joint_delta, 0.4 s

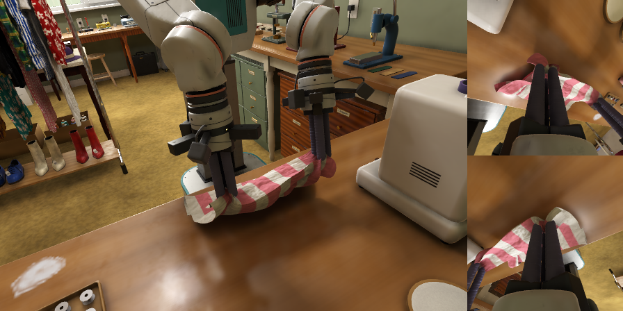R joints 118 24 25 68 -26 -60 19, 777 -320 876, 16 0 -99, 20 -98 3, 9. L joints 112 -9 38 60 -38 -47 113, 781 -105 878, 37 -14 -92, 68 -64 37, 9. Torso joints 697. Camera 1149 -458 1202, -78 33 -54, 45 89 -10

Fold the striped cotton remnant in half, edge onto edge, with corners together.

R415465536353529469463496 L432483496386477519456498
